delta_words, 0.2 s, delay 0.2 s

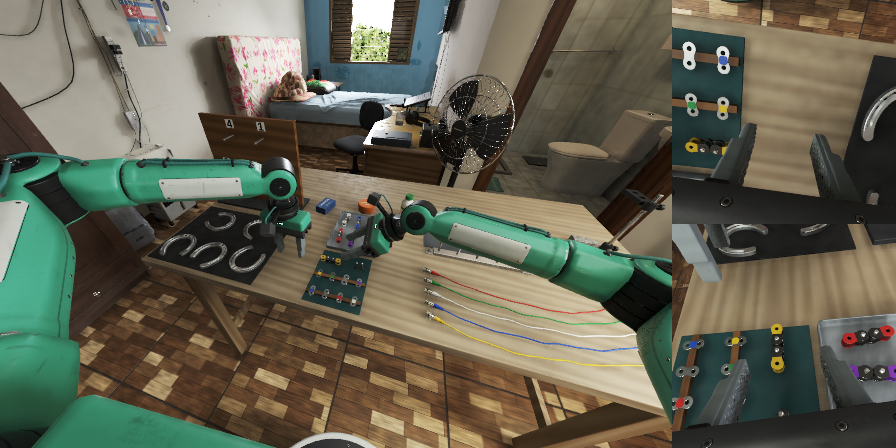R 36 443 450, -74 64 20, 22 -4 97, 64. L -120 427 420, 0 100 -1, -94 0 34, 50. Camera 517, 0 63 78, 100 0 0

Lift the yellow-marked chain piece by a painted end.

R left 17 down 6 tipnear 1 cw 5 tipleft 3 L right 5 down 7 away 1 cw 1
